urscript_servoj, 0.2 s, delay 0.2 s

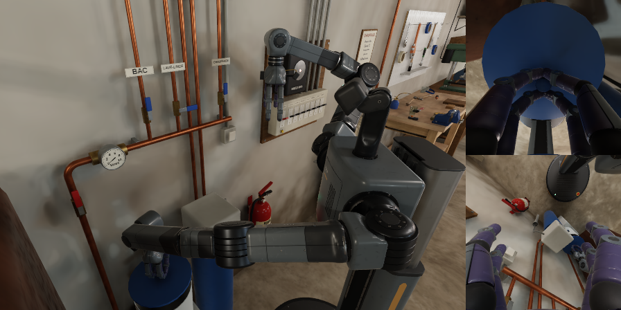R joints 41 141 -7 114 -36 108 100, 296 -343 1399, 0 0 -100, 0 100 0, 151, tips 22 -87 176, 22 87 176, -22 87 176, -22 -87 176. L joints 83 1 -125 33 -63 66 -62, 742 -5 799, -1 0 -100, 0 -100 0, 0, tips 23 6 174, 22 -7 175, -22 -6 175, -22 7 175. Torso joints 674. Camera 394 678 1722, 6 -88 -47, -100 -6 0
servoj([0.7219, 2.4617, -0.1290, 1.9870, -0.6200, 1.8833, 1.7422]) # right
rq_move(0) # right
set_thumb([0.022, -0.087, 0.176]) # right
set_index([0.022, 0.087, 0.176]) # right
set_middle([-0.022, 0.087, 0.176]) # right
set_ring([-0.022, -0.087, 0.176]) # right
servoj([1.4531, 0.0224, -2.1751, 0.5808, -1.1036, 1.1579, -1.0783]) # left
rq_move(255) # left
set_thumb([0.023, 0.006, 0.174]) # left
set_index([0.022, -0.007, 0.175]) # left
set_middle([-0.022, -0.006, 0.175]) # left
set_ring([-0.022, 0.007, 0.175]) # left
set_torso([0.674])

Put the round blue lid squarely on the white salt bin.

servoj([1.3342, -0.0378, -2.1530, 0.4287, -1.1333, 1.1242, -1.1336]) # left
set_thumb([0.023, -0.022, 0.158]) # left
set_index([0.022, 0.034, 0.147]) # left
set_middle([-0.022, 0.033, 0.148]) # left
set_ring([-0.022, -0.033, 0.147]) # left
